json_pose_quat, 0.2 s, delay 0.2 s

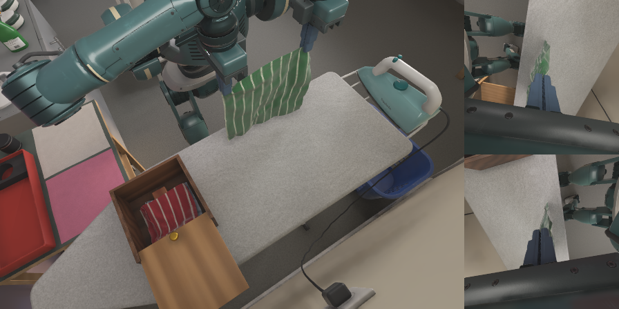R 329 -97 396, -1 1 -100, -100 2 1, 1. L 328 121 398, 0 0 -100, 100 0 0, 2. Base. Camera 660 -255 813, -40 19 -90, 52 85 -6
{"right": {"position": [0.329, -0.097, 0.396], "rotation": [0.001, -0.702, 0.712, 0.005], "gripper": 0.001}, "left": {"position": [0.328, 0.121, 0.398], "rotation": [0.001, -0.707, -0.707, 0.001], "gripper": 0.002}, "base": [0.000, 0.000, 0.000]}

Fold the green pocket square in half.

{"right": {"position": [0.328, -0.098, 0.400], "rotation": [-0.001, -0.701, 0.713, 0.004], "gripper": 0.000}, "left": {"position": [0.327, 0.121, 0.401], "gripper": 0.000}}
